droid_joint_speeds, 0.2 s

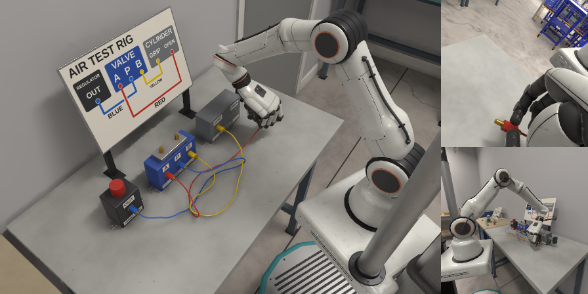R joints -15 36 92 -46 104 134, 538 53 40, 3 -4 -100, -82 -57 -1, 0, tips 25 51 155, 28 79 157, 10 62 94, -14 60 83, -31 58 76. Torso joints 530. Base. Camera -209 670 957, 58 -34 -74, -51 -86 0

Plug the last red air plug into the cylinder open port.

[-0.26, -0.30, 0.48, -0.29, -0.49, -0.21, 1.00, 0.001, 0.006, 0.000, 0.001, -0.005, -0.003, 0.000, 0.000, 0.000, 0.000, 0.000, 0.000, 0.000, 0.000, 0.000, 0.000, 0.000, 0.000, 0.00]
